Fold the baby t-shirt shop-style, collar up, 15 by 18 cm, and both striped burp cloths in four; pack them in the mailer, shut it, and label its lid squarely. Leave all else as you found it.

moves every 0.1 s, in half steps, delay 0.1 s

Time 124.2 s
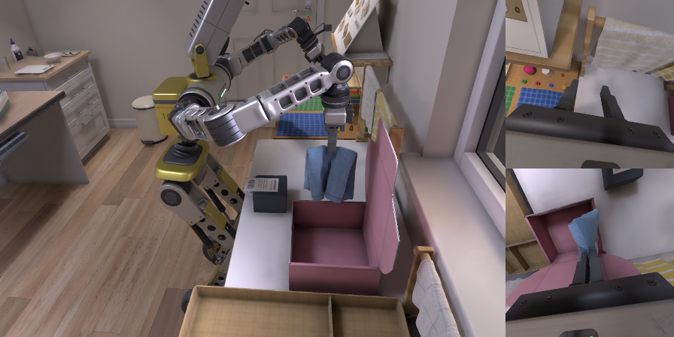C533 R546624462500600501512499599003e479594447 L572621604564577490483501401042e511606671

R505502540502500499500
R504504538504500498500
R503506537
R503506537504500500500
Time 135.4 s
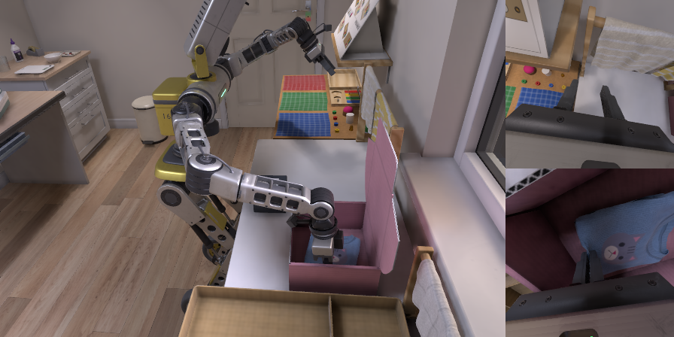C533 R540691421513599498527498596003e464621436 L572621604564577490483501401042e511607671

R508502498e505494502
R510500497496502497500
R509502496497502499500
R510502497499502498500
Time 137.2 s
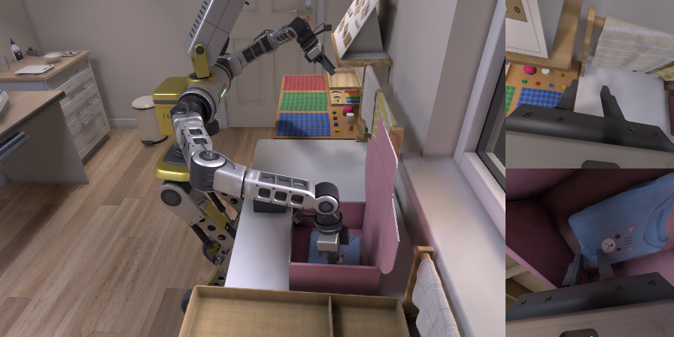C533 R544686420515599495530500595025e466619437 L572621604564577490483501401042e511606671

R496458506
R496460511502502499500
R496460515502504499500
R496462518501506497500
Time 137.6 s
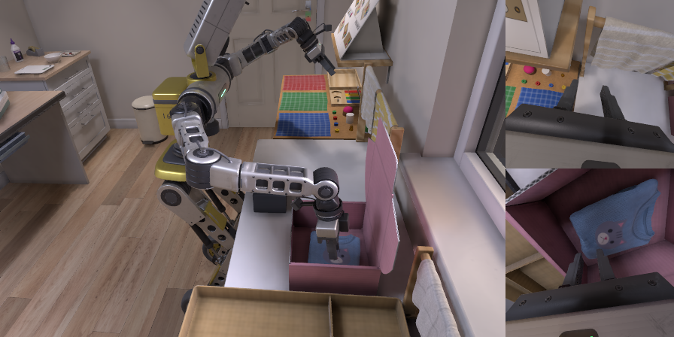C533 R543677421515599496531500595025e464616436 L572621604564577490483501401042e511607671

R494462523501504497500
R491464527503504496500
R492466529503504496500
R492466529501504497500
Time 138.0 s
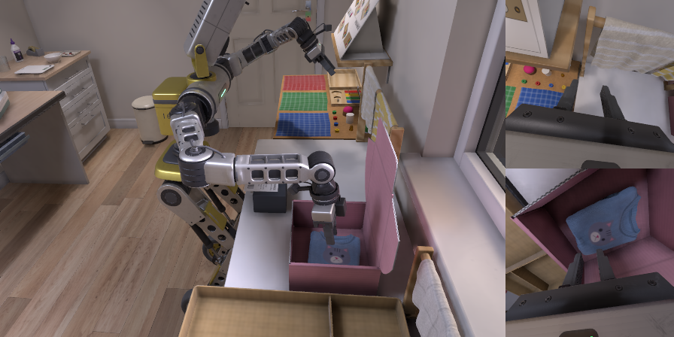C533 R542668426517598496534498594025e461615435 L572621604563577490483501401042e511607671

R491466531502506499500
R492466533502506499500
R492468533501504497500
R493470530501504497500
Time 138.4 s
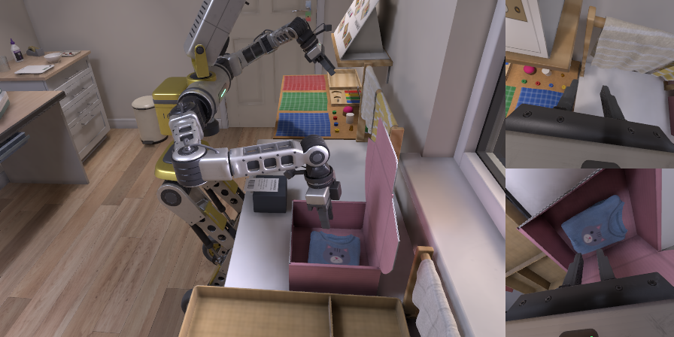C533 R540660434519598496538496592025e457613435 L572621604563577490483501401042e511607671

R495472530502504499500
R496474531502506499500
R495472534501506497500
R495472534502504499500e498486501
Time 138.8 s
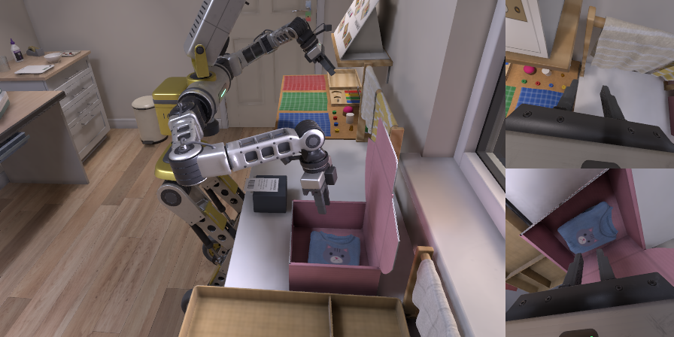C533 R539654440520598496542495591025e457612435 L572621604563577490483501401042e511607671

R495474534502504499500
R495476534502506499500
R495476534502506499500
R496474536501506497500
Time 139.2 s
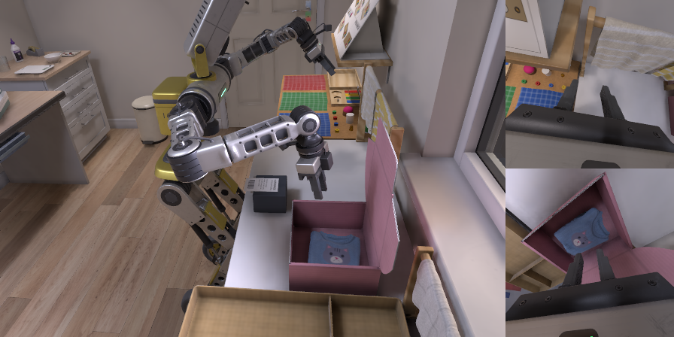C533 R537648448521598496545494589025e457610435 L572621604564577490483501401042e511606671

R496476538501506497500
R496478538502506499500
R496478538502504499500
R497478539502504499500
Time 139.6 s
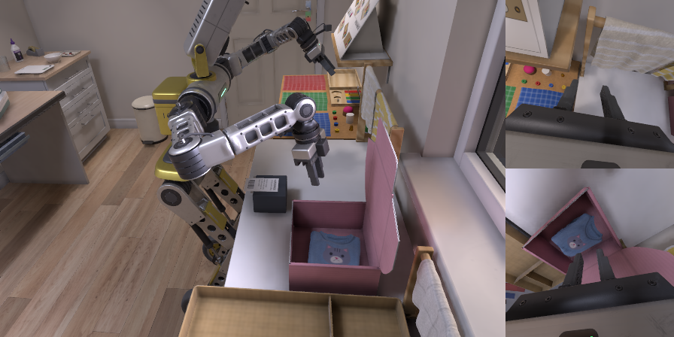C533 R537643456523597496549492587025e458608435 L572621604563577490483501401042e511606671

R496478540501506497500
R496480542501506497500
R496482542502506499500
R498484537502504499500
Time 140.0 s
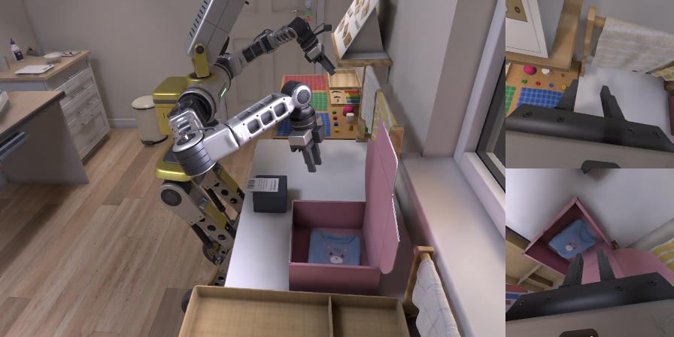C533 R536638466524597495553491584025e462606436 L572621604564577490483501401042e511606671

R498486532502504499500
R497490526
R499494516500502500500
R500496509
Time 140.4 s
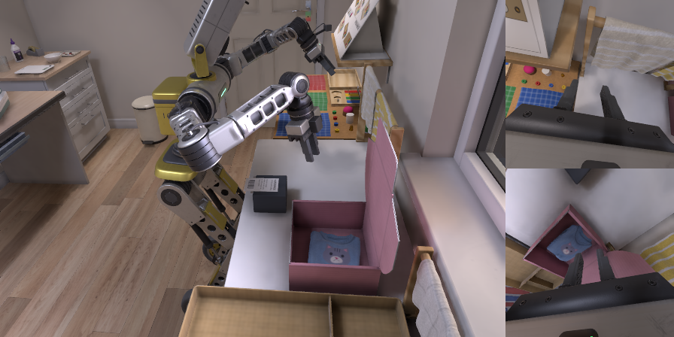C533 R535635473524597496555490583025e465604438 L572621604564577490483501401042e511606671

hold
R500500500
hold
hold
R501498506502504499500 L498500501502502499500
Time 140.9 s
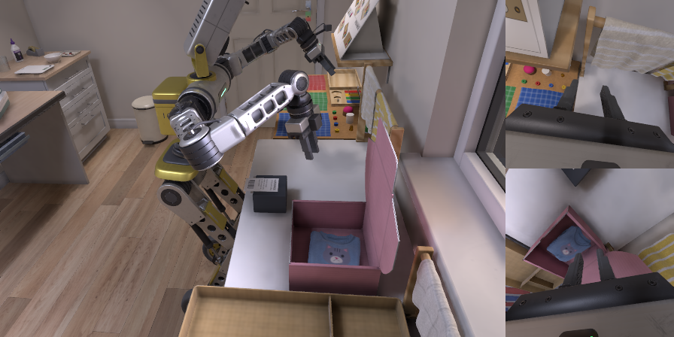C533 R535634473524597495555490583025e465604438 L572621604564577490483501401042e511606671

R503494514504508498503e502488504 L498500501506508499500
R505490524503510496500 L496500502512514496500
R507486532504514496503 L495500503515516495500
R506484539506520495500 L495500503520520495500
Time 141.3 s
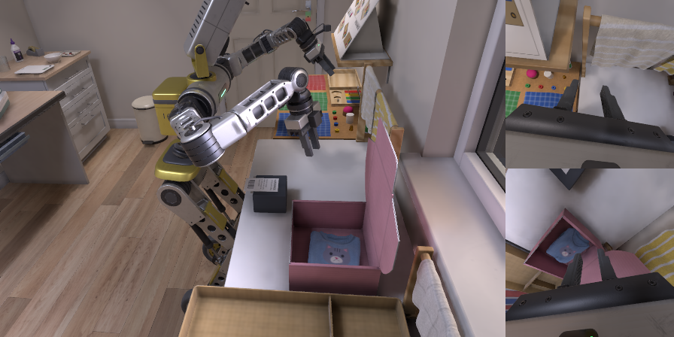C533 R536632478526596496562486577030e467601439 L571621604565576490475509404042e510607671

R508482543506522495500 L493500504521524494500
R509482545506522495500 L493500504521524494500
R510482546507522496504 L495498503521524494500
R510484546507522496500 L495498503521524494500
